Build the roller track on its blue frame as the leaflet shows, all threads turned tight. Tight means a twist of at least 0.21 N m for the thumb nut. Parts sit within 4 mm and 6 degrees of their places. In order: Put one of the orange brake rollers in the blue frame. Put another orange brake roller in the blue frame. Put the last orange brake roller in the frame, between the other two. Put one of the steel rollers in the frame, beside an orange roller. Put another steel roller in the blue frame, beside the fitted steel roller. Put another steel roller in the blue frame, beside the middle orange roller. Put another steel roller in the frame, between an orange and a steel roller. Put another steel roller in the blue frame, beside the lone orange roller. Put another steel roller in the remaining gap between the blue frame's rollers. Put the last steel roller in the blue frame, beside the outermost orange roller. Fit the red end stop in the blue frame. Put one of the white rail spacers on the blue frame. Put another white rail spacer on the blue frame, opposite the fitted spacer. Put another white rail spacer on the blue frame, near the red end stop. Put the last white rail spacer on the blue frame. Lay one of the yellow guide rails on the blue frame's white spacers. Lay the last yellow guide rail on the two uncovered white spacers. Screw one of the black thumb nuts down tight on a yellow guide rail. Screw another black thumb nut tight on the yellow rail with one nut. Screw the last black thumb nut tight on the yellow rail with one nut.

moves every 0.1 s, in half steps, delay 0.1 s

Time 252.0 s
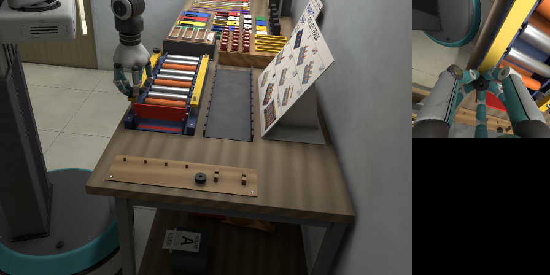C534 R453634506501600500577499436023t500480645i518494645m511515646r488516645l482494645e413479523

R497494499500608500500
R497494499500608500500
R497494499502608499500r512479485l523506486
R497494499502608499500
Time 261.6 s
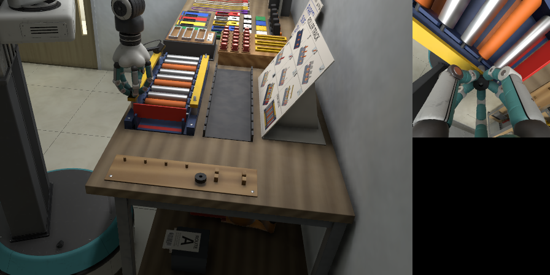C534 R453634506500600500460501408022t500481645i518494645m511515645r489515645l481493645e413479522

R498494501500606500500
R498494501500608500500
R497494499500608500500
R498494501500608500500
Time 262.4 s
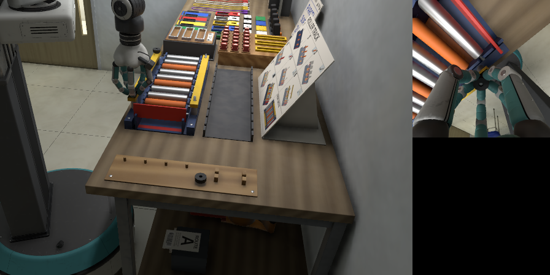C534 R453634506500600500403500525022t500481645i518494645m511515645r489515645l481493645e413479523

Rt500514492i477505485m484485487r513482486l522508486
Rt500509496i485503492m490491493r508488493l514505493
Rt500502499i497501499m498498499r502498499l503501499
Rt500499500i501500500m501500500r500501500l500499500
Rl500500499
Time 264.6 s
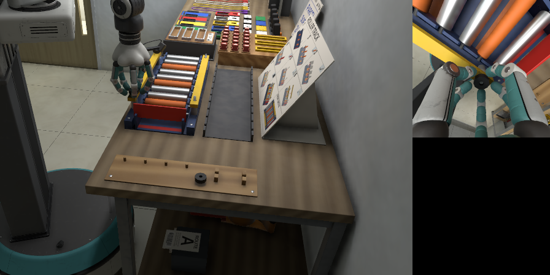C534 R453634506501600500472500404038t500473646i525492646m516522646r485522646l475492646e413479523

R497498499500396500500
R498498501500396500500
R500498500500396500500
R500500500500396500500
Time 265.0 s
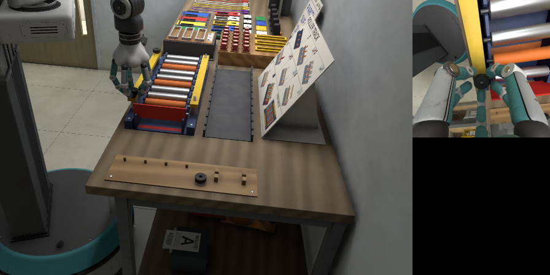C534 R453633506501600500547500412038t500473646i525492646m516522646r485522646l475492646e413479523

R497500499500396500500
R497500499499396498500
R500498500499396498500
R500498500498398501500
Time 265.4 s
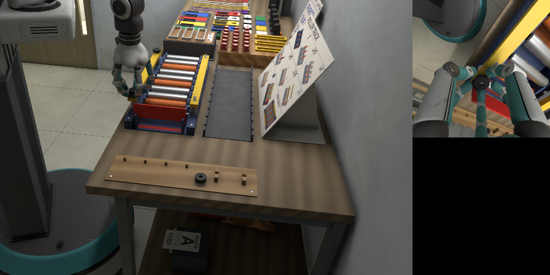C534 R453634506501600501598499478038t500473646i525492646m516522646r485522646l475492646e413479523

R498498501498424501500
R498500501500464500500
hold
hold
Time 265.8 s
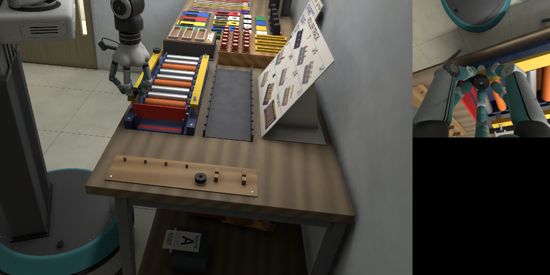C534 R453634506501600500597499522038t500473646i525492646m516522646r485522646l475492646e413479523

R499498498500500500500
Rt500503500i497501500m498497500r502497500l503501500
Rt500505500i496501500m496494500r502496500
Rm497496500r503496500l504501500
Rt500505500i496501500m497496500r503496500l504501500
Rt500505500i496501500m497496500r503496500l504501500
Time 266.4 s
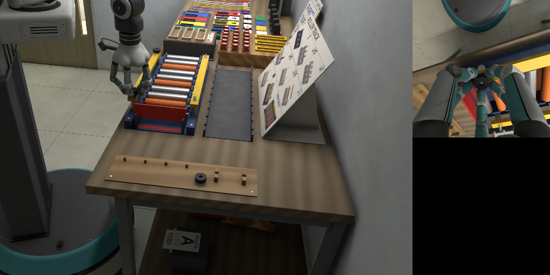C534 R453634506501600500597499522030t500477646i522493646m513519647r486519646l477493646e413479523

Ri496501500m500499500l504501500
Rt500504498i495502498m496494497r504495497l505502498
R498500501t500512493i484505491m489485490r511485490l515505491
R498500501500524500500t500518489i477508484m484478483r515479483l522507485
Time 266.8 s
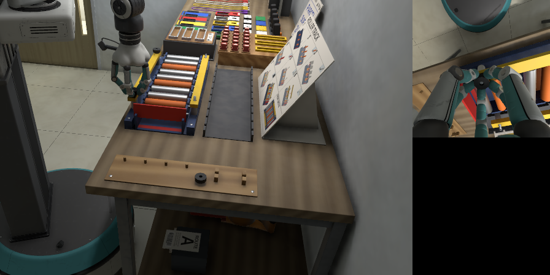C534 R453634506501600500597499522025t500480647i519494646m512517647r488516647l482494646e413479523

R498498501500562500500t500516491i479507487m486481486r514481486l519506488
R498498501500588500500m487481486r513481486
R498498501500596500500t500517490i479507486m487479485r514480485l520507487
R498498501500598500500i478507486m486479484r514479484
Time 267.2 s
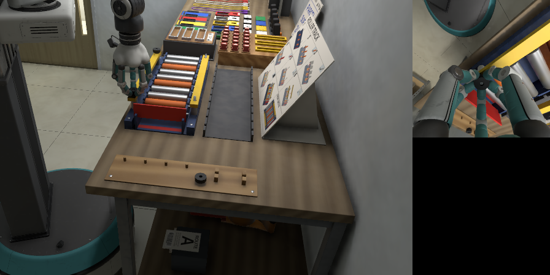C534 R453634506501600500597499476023t500480646i518494645m511517646r489516646l482494645e413479523

R498498501502598499500
R498496501502596499500
R497496499500596500500
R500498500500598500500
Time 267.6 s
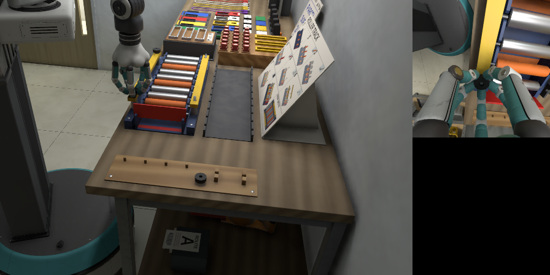C534 R453634506501600500557500418023t500480646i518494645m511516646r489516646l483494645e413479523

R500496500500598500500t500518489i478509485m486479484
R499496498500596500500
R499496498500596500500
R497496499500590500500i478511485m484480484r512476484l522504487
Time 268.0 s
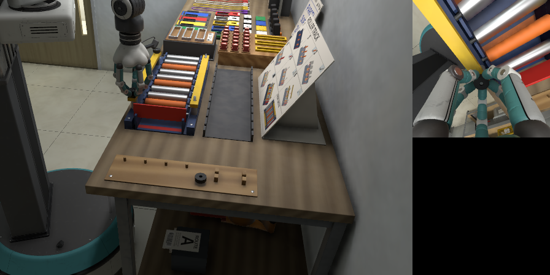C534 R453634506500600500490500400023t500481646i517492645m513514646r491517646l482496645e413479523

R497496499500578500500t500518489i479513484m482481484r510475483l523502486
R497496499500570500500i479515484m481482484r509474483
R499496498500568500500i479516484m480483484l523500486
R499496498499568498500i479517484r508473483l524499486
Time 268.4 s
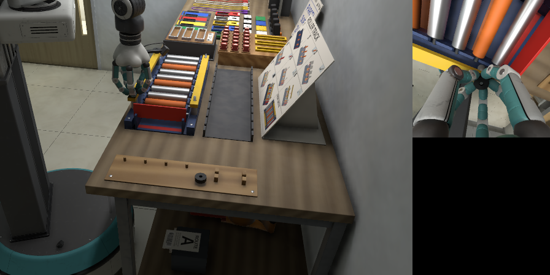C534 R453634506500600500434500425022t500481646i517490645m514513645r492518646l482497645e413479523

R497496499499566498500
R497496499500550500500i480519484m479484484r507472483l524497486
R499496498500526500500i480521484m478485484l525496486
Ri481523483m477486484r506472482l525494486
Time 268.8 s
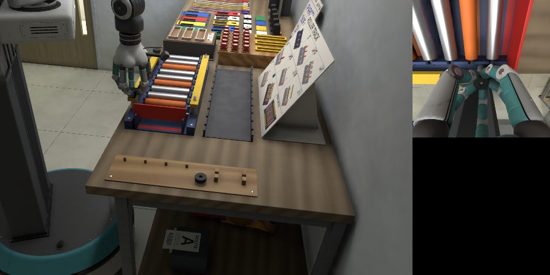C534 R453634506500600500413500451022t500481646i516489645m515512645r491516646l482498645e413479523

Rm476487484l525493486
Ri481522484m477486484r511477484l525494486
Rt500509496i489510494m490492494r506488494l512499495
Rt500499500i500499500m500499500r501501500l500501500
Rm501500500l499500500
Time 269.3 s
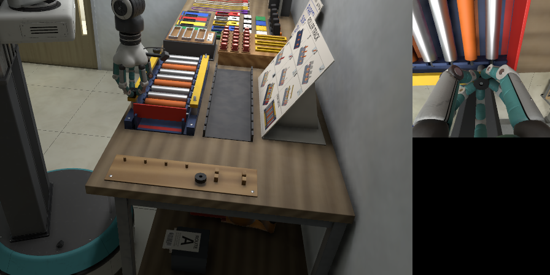C534 R453634506500600500412500452022t500481646i516489645m515512645r488514646l482498645e413479523

Ri501500500m500501500r500501500
Rt500500499m500501499l500499499
Rt500499499i502501499m500502499r500501499l500498499
Rt500495499i506500499m502505499r497505499l496496499
Rt500490500i512501500m503509500r494509499l491493500
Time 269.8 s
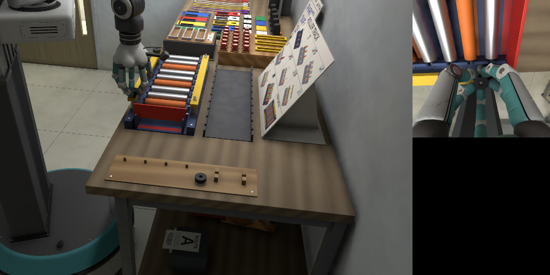C534 R453634506500600500412500453027t500478646i518487646m516514645r487517646l479498645e413479523

Rt500492501i510502501m502509501r494508500l491493501
Rm501507502r497505501l495496502
Ri502501501m500504501
Ri501501501
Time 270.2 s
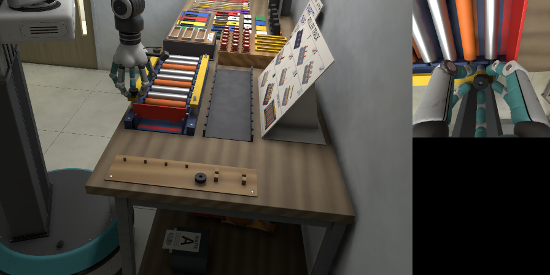C534 R453634506500600500412500453044t500470646i528489646m518523646r482525646l471491646e413479523

R498486501
R498464501
R485454486l500499500
R466456465
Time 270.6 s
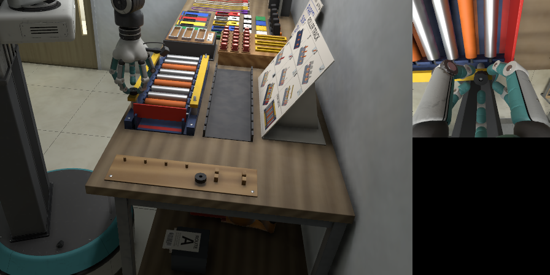C534 R453629505501600500412500452046t500469646i529490647m518524646r482525646l471491646e410477524

R448470441
R434486424
R426496416
R423500415
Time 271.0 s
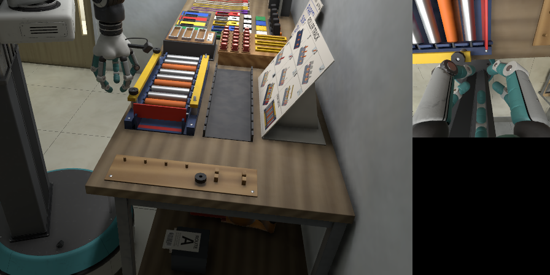C534 R441624492501600500412501453046t500469646i529490647m518525646r482525646l471490647e399474523

R423506415
R422516418
R422530424
R423546434
